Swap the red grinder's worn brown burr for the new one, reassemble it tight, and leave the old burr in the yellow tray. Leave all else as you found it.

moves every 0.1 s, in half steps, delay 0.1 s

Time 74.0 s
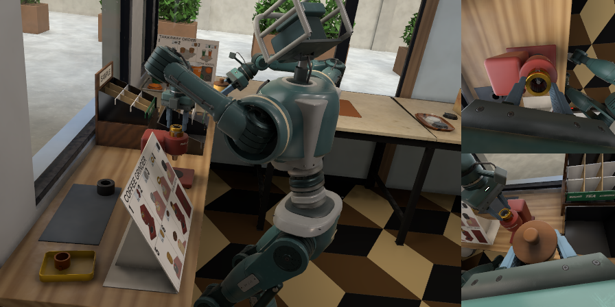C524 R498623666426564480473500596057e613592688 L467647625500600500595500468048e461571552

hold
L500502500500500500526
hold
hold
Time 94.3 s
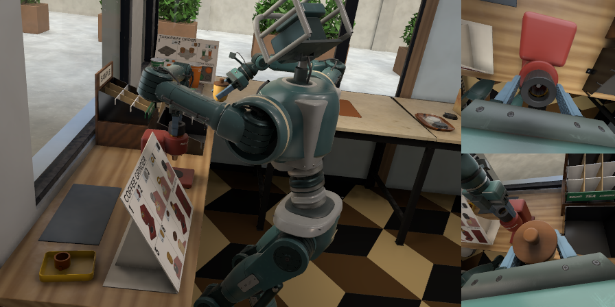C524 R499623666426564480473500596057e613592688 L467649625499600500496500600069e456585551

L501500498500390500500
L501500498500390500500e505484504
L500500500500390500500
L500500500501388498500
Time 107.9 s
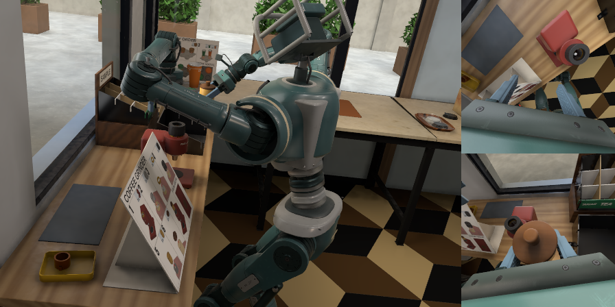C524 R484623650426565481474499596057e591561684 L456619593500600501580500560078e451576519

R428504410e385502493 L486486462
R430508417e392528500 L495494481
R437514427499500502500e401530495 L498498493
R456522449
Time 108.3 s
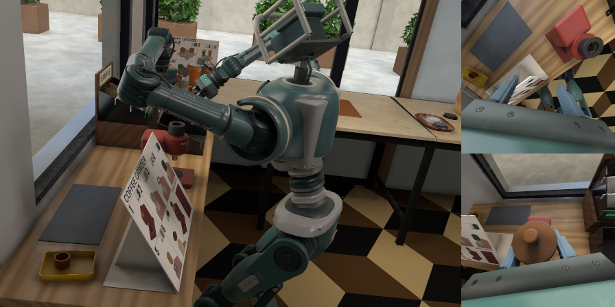C524 R469625631427565480473499596057e565558681 L453615584500600501580500560078e452575510

R476528469499500502500
R491518488
hold
hold
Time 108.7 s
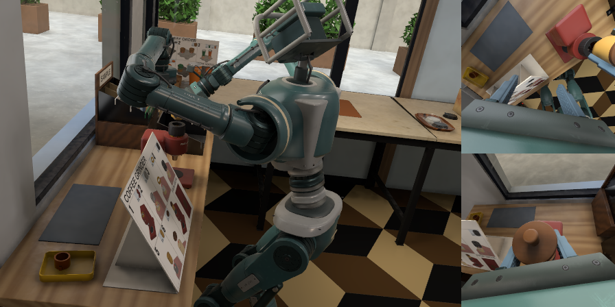C524 R462630623426564480473500596057e554563680 L453615584500600500580500560078e452575510

R500500500
hold
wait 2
R499514502
R499526502
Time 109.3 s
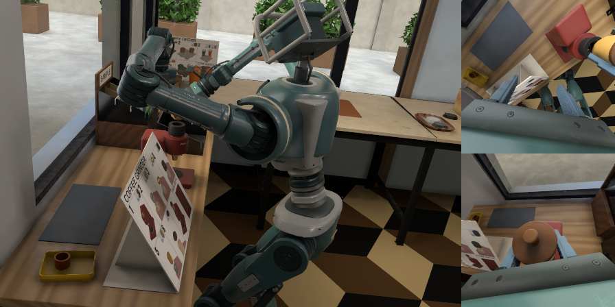C524 R462630623426564480473500596057e554563680 L453615584500600500580500560078e452575510

R499528502
R500524500
R500522500
R500522500
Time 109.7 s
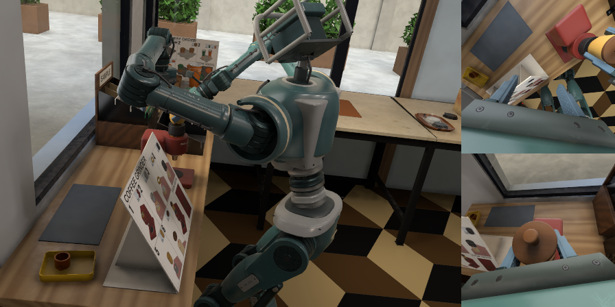C524 R462635623426564480473500596057e552568682 L453615584500600500580500560078e452575510

R502522501
R502526501
R502528501
hold
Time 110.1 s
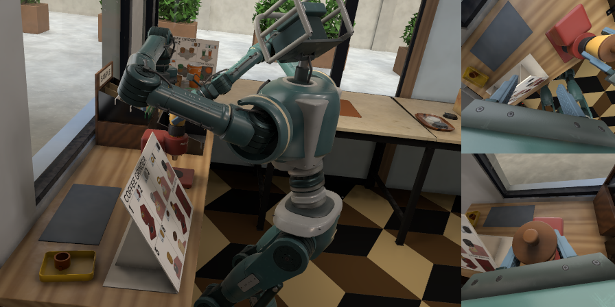C524 R462637623425563480473500596057e551571683 L453615584499600500580500560078e452575510

R502518501
R502510501
R502504501
R502498501
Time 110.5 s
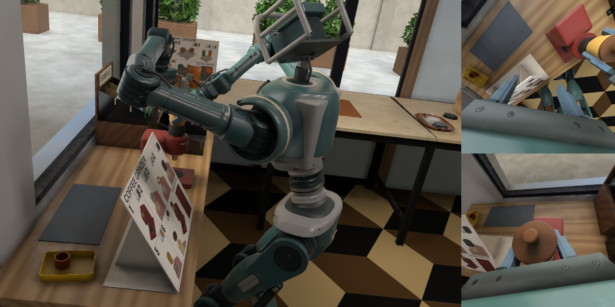C524 R462637623425563479473500596057e551570683 L453615584500600500580500560078e452575510

R502496501
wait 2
R500498500
R499500502501500498529
hold
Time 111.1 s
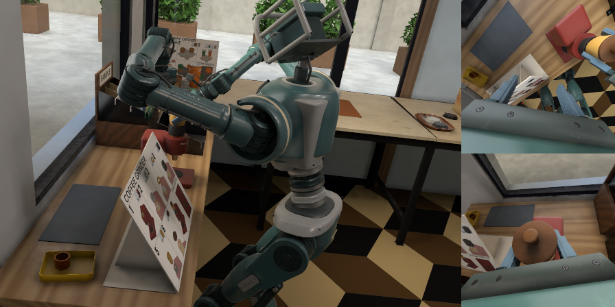C524 R462637623426564479473500596057e551570682 L453615584500600500580500560078e452575510

hold
hold
hold
hold
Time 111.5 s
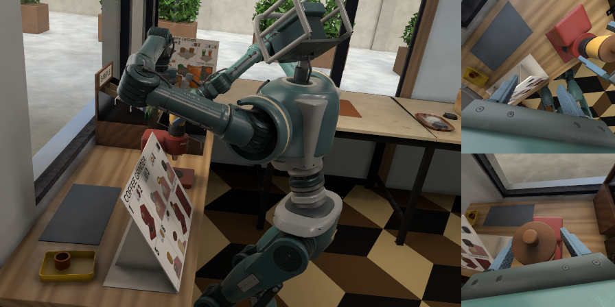C524 R462637624426564480474500596086e551569682 L453615584500600500580500560078e452575510

R503498500
R515488504
R530476507
R548458514
R559444522
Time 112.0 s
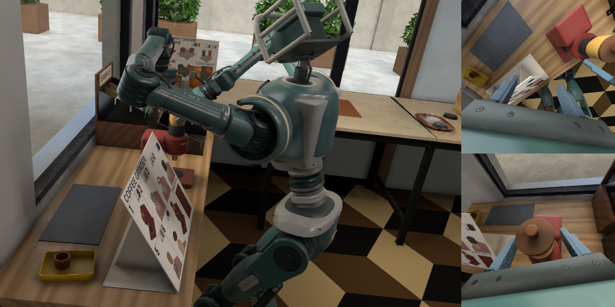C524 R466634625426564480473500596086e554567683 L453615584500600500580500560078e452575510

R558434529
R551428536e600456491
R540424543e598468489
R531424549e589488495
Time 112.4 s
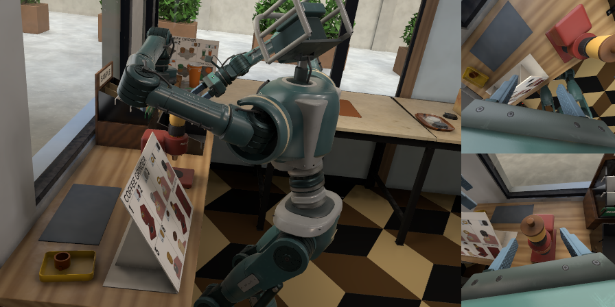C524 R478619631426564480473500596086e574558682 L453615584500600500580500560078e452575510

R525428547e575510504
R523436543
R517452531
R510468520
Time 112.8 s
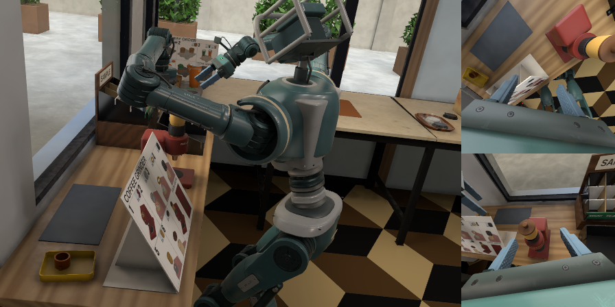C524 R484605641426564479473500596086e591559683 L453615584500600500580500560078e452575510

R504484511
R502494504
hold
hold
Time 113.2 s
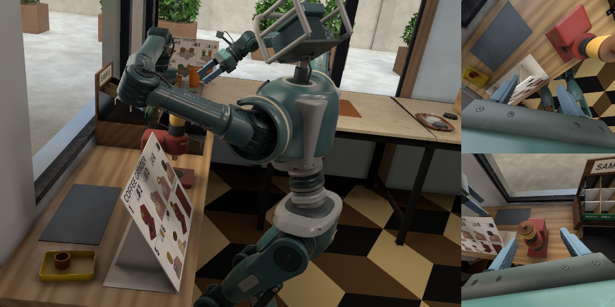C524 R485601643426564480473500596086e594561684 L453615584500600500580500560078e452575510

hold
hold
hold
hold
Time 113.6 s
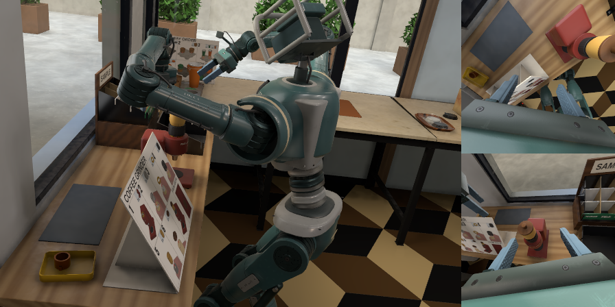C524 R485602643426564480473500596086e594561684 L453615584500600500580500560078e452575510

hold
hold
hold
hold
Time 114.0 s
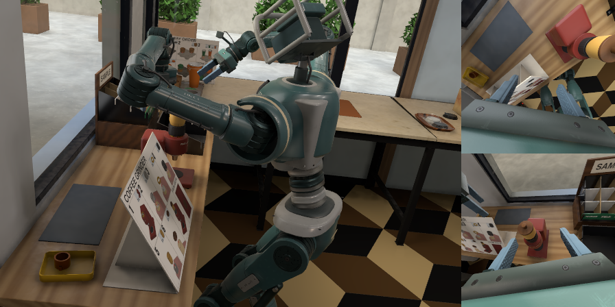C524 R485602642426564480473500596086e594561684 L453615584500600500580500560078e452575510

done
